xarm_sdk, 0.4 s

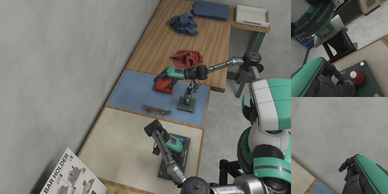R 563 -240 232, 61 10 -79, 78 13 61, 39, tips 15 9 124, 16 84 126, 6 43 74, -10 40 66, -22 40 60. L 419 83 72, 0 -1 -100, 98 19 0, 0, tips 25 -38 122, 18 -61 125, 6 -45 63, -10 -43 56, -22 -42 51. Base. Camera 406 798 1142, 16 -70 -70, -96 -26 4
right.set_servo_cartesian([563.2, -240.5, 231.6, 142.2, 0.3, 99.3])
right.set_gripper_position(348)
right.move_thumb(15.2, 9.3, 124.5)
right.move_index(15.6, 83.8, 125.7)
right.move_middle(6.2, 43.3, 73.9)
right.move_ring(-9.9, 40.2, 66.1)
right.move_little(-21.7, 39.5, 59.6)
left.set_servo_cartesian([418.8, 83.0, 71.6, -180.0, 0.5, 101.2])
left.set_gripper_position(2)
left.move_thumb(25.3, -38.1, 122.0)
left.move_index(17.8, -61.3, 125.1)
left.move_middle(6.2, -45.4, 62.6)
left.move_ring(-10.1, -43.2, 55.6)
left.move_little(-22.0, -41.8, 50.5)
base.move(0.0, 0.0, 0.0)

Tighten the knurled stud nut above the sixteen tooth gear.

right.set_servo_cartesian([564.0, -241.6, 231.0, 142.2, 0.2, 99.3])
right.set_gripper_position(350)
right.move_thumb(15.3, 9.1, 124.4)
right.move_middle(6.3, 44.0, 73.3)
right.move_ring(-9.9, 40.2, 66.2)
right.move_little(-21.5, 39.5, 59.6)
left.set_servo_cartesian([421.7, 79.7, 73.1, -180.4, 0.2, 101.3])
left.set_gripper_position(0)
left.move_thumb(23.6, -42.8, 120.8)
left.move_index(15.5, -56.1, 123.7)
left.move_middle(6.2, -45.5, 62.5)
left.move_ring(-10.2, -43.4, 55.4)
left.move_little(-21.6, -41.8, 50.5)
base.move(0.0, -0.3, 0.0)
